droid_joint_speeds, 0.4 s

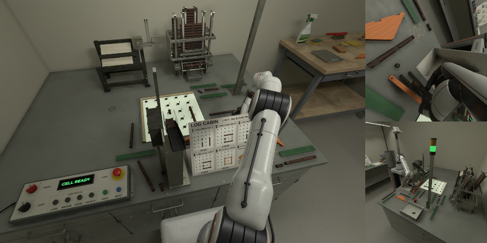R joints 34 61 55 -24 109 99, 632 -299 886, 39 44 -81, -91 9 -40, 2, tips 25 50 154, 26 82 156, 9 64 89, -14 61 79, -31 59 72. Torso joints 575. Base. Head -12 47. Camera 20 138 1642, 67 -14 -73, -21 -98 0

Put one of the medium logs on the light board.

[-0.19, -0.18, 0.19, 0.01, -0.35, -1.03, 1.00, 0.000, 0.000, 0.000, 0.000, 0.000, 0.000, 0.000, 0.000, 0.000, 0.000, 0.000, 0.000, 0.000, 0.000, 0.000, 0.000, 0.000, 0.000, 0.000, 0.00, 0.00]
